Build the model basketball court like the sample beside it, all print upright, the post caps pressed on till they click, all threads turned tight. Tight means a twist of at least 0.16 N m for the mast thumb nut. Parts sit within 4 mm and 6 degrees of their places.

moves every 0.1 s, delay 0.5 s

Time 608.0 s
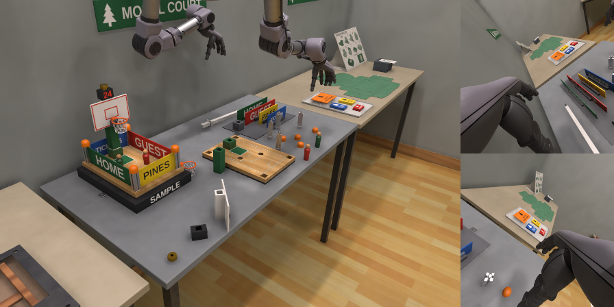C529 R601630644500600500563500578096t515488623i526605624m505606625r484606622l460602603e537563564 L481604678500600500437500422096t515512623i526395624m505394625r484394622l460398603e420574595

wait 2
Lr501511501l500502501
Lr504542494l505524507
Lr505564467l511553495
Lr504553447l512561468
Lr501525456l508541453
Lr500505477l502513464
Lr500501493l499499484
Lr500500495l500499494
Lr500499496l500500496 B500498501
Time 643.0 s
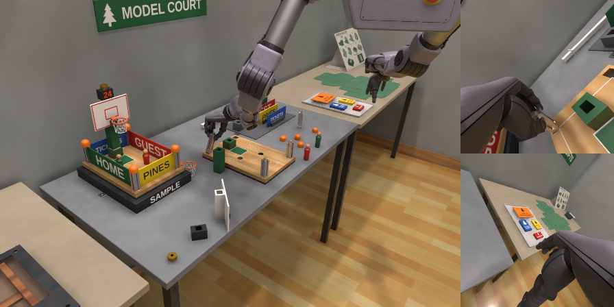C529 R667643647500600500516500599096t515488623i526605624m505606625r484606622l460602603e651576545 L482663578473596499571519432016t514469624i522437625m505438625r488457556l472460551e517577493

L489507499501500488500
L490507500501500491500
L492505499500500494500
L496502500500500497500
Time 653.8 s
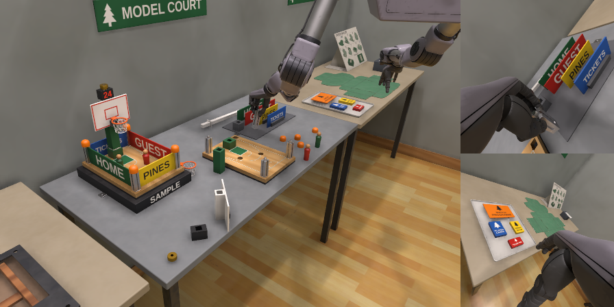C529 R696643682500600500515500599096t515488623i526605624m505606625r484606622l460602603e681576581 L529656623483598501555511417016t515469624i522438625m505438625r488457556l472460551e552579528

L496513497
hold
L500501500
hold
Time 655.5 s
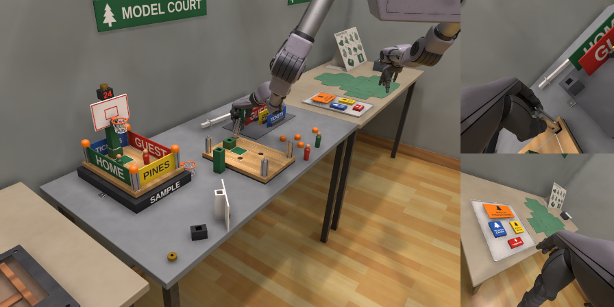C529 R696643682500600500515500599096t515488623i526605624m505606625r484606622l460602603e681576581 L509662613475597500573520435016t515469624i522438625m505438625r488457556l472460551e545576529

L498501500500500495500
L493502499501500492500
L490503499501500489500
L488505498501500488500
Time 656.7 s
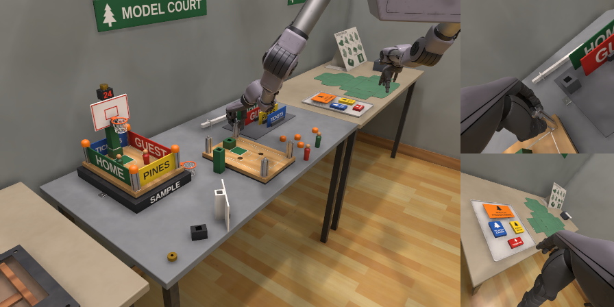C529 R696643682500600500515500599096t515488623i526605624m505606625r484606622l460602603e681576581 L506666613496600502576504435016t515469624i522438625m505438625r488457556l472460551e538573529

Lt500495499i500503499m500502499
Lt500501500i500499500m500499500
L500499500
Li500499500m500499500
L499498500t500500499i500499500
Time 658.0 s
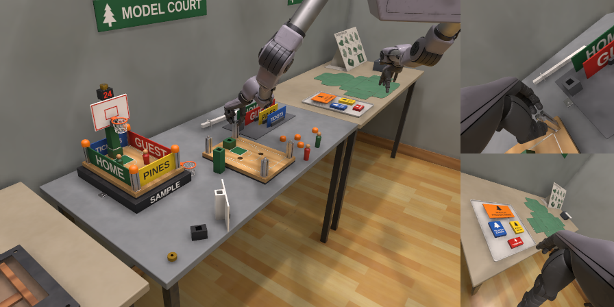C529 R696643682500600500515500599096t515488623i526605624m505606625r484606622l460602603e681576581 L506661613499600502576503435028t515475624i522432625m505432625r488458557l472461552e535570528

L525503496500519499500
L525503495500519499500
L523502494499519500500
L523502494499519500500
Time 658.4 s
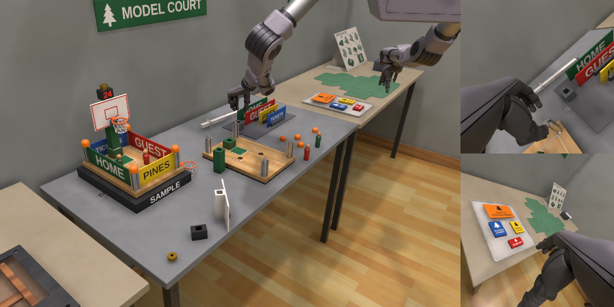C529 R696643682500600500515500599096t515488623i526605624m505606625r484606622l460602603e681576581 L511647612498600503565503424036t515479624i523428625m505428625r489460564l473462557e524557523

L524503494500519500500
L524503493500519500500
L523503491500519500500
L522502492500519500500
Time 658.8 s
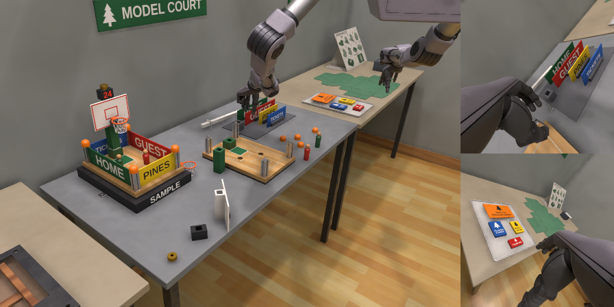C529 R696643682500600500515500599096t515488623i526605624m505606625r484606622l460602603e681576581 L522647610499600503542503409038t515480624i523427625m505427625r489460566l473462559e525556519

L522502491500519500500
L522502490499519499500
L521502490499519500500
L520502490500519500500
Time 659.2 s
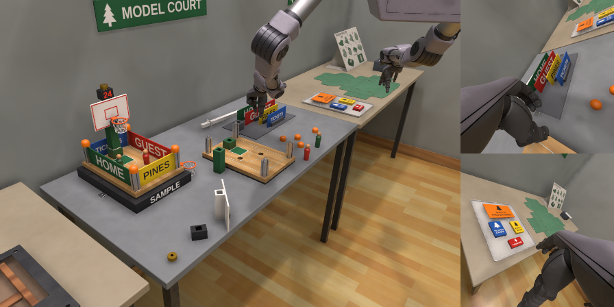C529 R696643682500600500515500599096t515488623i526605624m505606625r484606622l460602603e681576581 L532649607499600502515502401038t515480624i523427625m505427625r489460566l473462559e528557515

L521502488500520500500
L521502487499520500500
L520502488499519500500
L520502488500519500500
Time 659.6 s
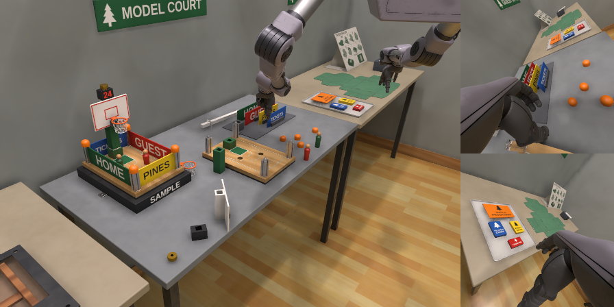C529 R696643682500600500515500599096t515488623i526605624m505606625r484606622l460602603e681576581 L542650604500600502487502401038t515480624i523427625m505427625r489460566l473462559e530557512

L520502486500520500500
L520503485499520500500
L519503485499520500500
L518502485499519500500
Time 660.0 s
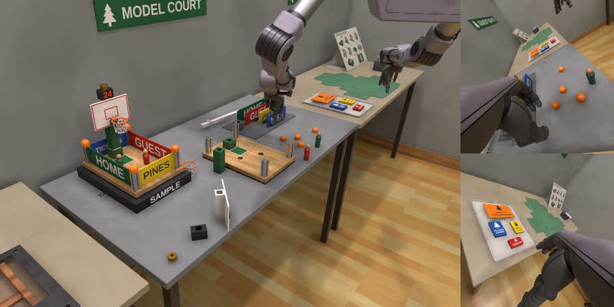C529 R696643682500600500515500599096t515488623i526605624m505606625r484606622l460602603e681576581 L550651599500600501460501408038t515480624i523427625m505427625r489460566l473462559e531556511

L518502484499519500500
L518503484499520500500
L518503484499520500500
L517502483499520500500
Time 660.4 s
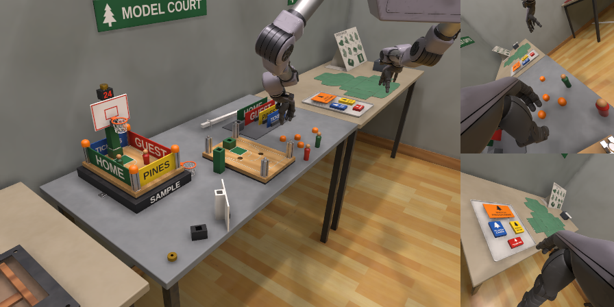C529 R696643682500600500515500599096t515488623i526605624m505606625r484606622l460602603e681576581 L559652593500600501436501423038t515480624i523427625m505427625r489460566l473462559e531556511

L517502481500519500500
L517502481500519500500
L516503481499519500500
L515504482499519500500
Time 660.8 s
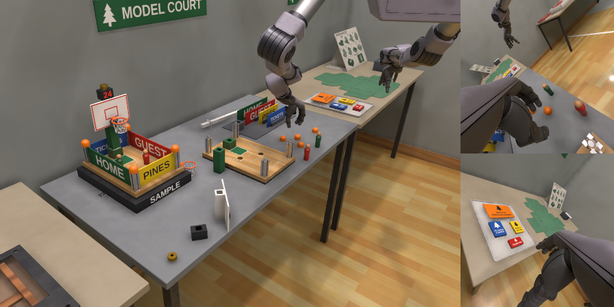C529 R696643682500600500515500599096t515488623i526605624m505606625r484606622l460602603e681576581 L567653587500600501417501444038t515480624i523427625m505427625r489460566l473462559e532557510

L514513484499516500500
L511523487499512500500
L507525493500507500500
L502520498
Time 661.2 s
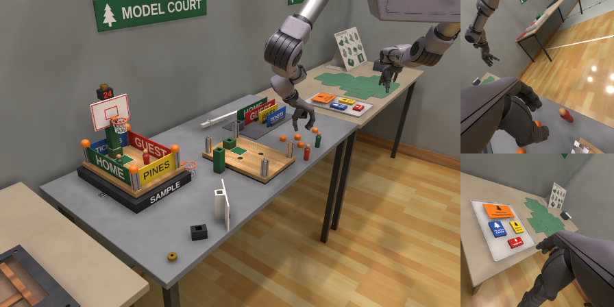C529 R696643682500600500515500599096t515488623i526605624m505606625r484606622l460602603e681576581 L574654579500600501405500469038t515480624i523427625m505427625r489460566l473462559e537560508

L499511500
hold
L500500500
hold
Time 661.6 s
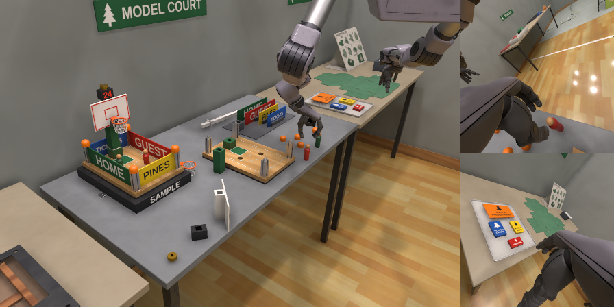C529 R696643682500600500515500599096t515488623i526605624m505606625r484606622l460602603e681576581 L580660573500600500400500490038t515480624i523427625m505427625r489460566l473462559e546566507

hold
hold
hold
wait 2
L500509500
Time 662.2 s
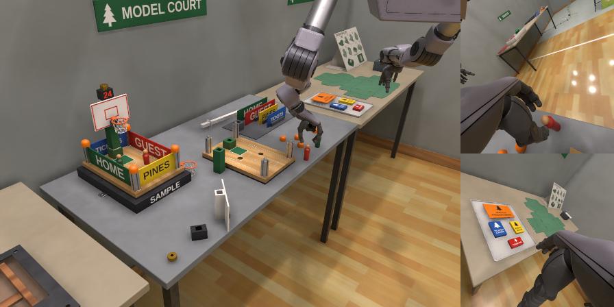C529 R696643682500600500515500599096t515488623i526605624m505606625r484606622l460602603e681576581 L580664572500600500400500491038t515480624i523427625m505427625r489460566l473462559e550569509

L500518499499500500500
L501523500
L500524500t500499500i500502500m500501500
L500523500t500495500i500505500m500505500
L500519500
L500511500
Lt500497500i500502500
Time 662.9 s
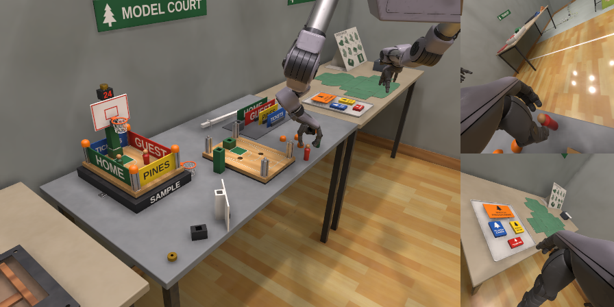C529 R696643682500600500515500599096t515488623i526605624m505606625r484606622l460602603e681576581 L580669572500600499400500491038t515480624i523427625m505427625r489460566l473462559e552571510

Lt500501500i500501500
Lt500498500i500502500m500502500
Lt500497500i500505500m500505500
Li499505500
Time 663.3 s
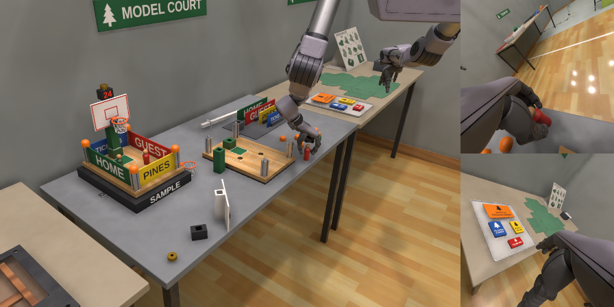C529 R696643682500600500515500599096t515488623i526605624m505606625r484606622l460602603e681576581 L580678572500600499400500491030t515476624i522431625m505431625r489460566l473462559e556575514

Lt500497500i499506500m500505500
Lt500497500i499506500m500505500
Lt500501500i499506500m500505500
Lt500495499i500503499m500501499
Lt501488497i500504498m500503498r500500497l500500498
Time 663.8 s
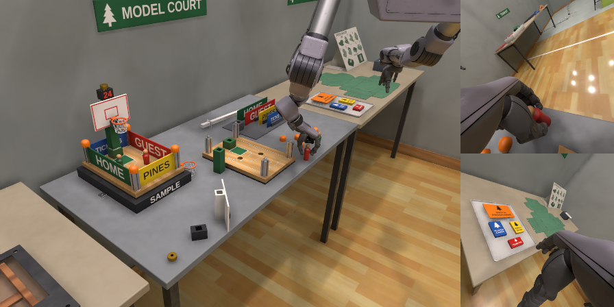C529 R696643682500600500515500599096t515488623i526605624m505606625r484606622l460602603e681576581 L580678572500600499400500491023t515473624i522435626m505435625r489460566l473462559e556575515

Lt502480494i500506497m500505497
Lt502482495r500500497l500500497
L500499500i499510497m500508497r500500497
L500493500r500500497l500500498
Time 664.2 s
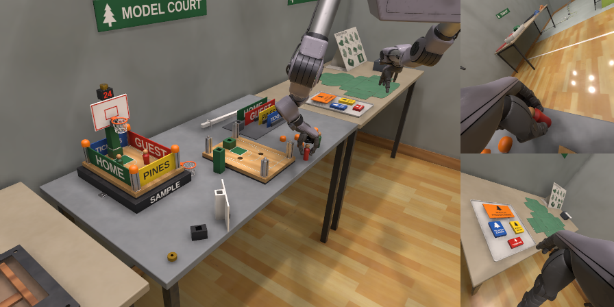C529 R696643682500600500515500599096t515488623i526605624m505606625r484606622l460602603e681576581 L580678572500600499400500491019t515474624i522440626m505439626r489460566l473462559e556575515

L499485500l500500498
L499475500r500500497l500500498
L497468502500501500500
L490468508500505499500r500499497l500499498
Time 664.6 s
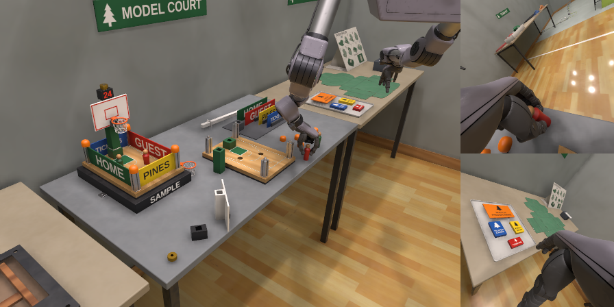C529 R696643682500600500515500599096t515488623i526605624m505606625r484606622l460602603e681576581 L580678572500600499400500491017t515470624i522439625m505438625r489460563l473462557e556575515

L481473515499509497500
L472485520498513496500
L466494521498516495500r500499499l500499498
L463498519499517495500
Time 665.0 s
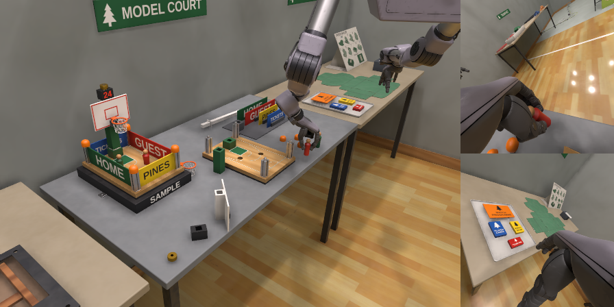C529 R696643682500600500515500599096t515488623i526605624m505606625r484606622l460602603e681576581 L580671572500600499400500491017t515470624i522439626m505438625r489460559l473462554e554573512

L461499514499517495500
L461499508498517495500
L461499504498517495500
L461498499498517495500
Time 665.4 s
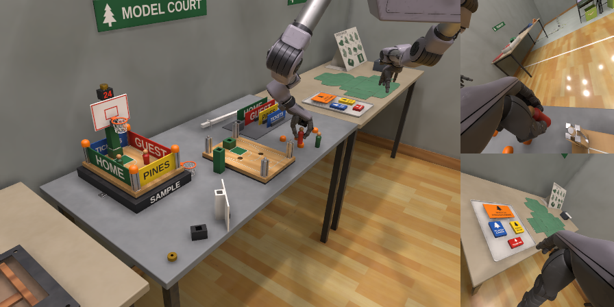C529 R696643682500600500515500599096t515488623i526605624m505606625r484606622l460602603e681576581 L571661578504600498400504506017t515470624i522439626m505438625r488459557l473461553e540568517

L461499493498518495500
L460499488498517496500
L462501485498516496500
L470510487499513497500
